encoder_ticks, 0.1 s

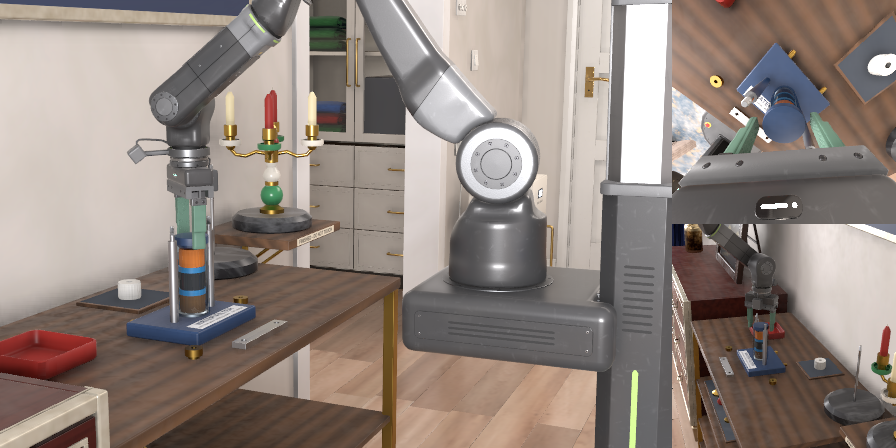R joints -11 44 85 0 50 -39, 591 36 157, -1 0 -100, 76 -65 -1, 74. Torso joints 438. Base. Camera -297 1435 476, 40 -90 -18, -91 -41 0
1921,2546,3018,2049,2620,1608,74,438,0,0,2048

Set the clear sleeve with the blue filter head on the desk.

1921,2560,3028,2049,2590,1608,74,438,0,0,2048
